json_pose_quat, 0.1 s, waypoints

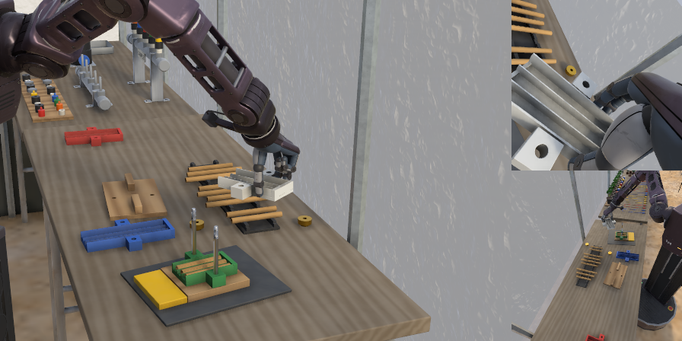R 120 -556 169, 0 0 -100, 94 -35 0, 52, tips 13 6 105, 20 71 105, 5 71 105, -8 34 48, -18 34 44. Base. Camera -1125 -852 676, 91 24 -35, 26 -97 2
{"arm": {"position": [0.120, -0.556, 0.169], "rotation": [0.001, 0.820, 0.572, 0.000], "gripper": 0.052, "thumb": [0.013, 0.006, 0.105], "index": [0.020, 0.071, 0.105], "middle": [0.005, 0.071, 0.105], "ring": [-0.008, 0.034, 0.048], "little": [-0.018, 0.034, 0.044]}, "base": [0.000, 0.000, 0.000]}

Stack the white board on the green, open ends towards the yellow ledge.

{"arm": {"position": [0.095, -0.526, 0.169], "rotation": [-0.001, 0.630, 0.777, -0.002], "gripper": 0.038, "thumb": [0.015, 0.037, 0.099], "index": [0.019, 0.054, 0.104], "middle": [0.005, 0.055, 0.102], "ring": [-0.008, 0.034, 0.049]}}
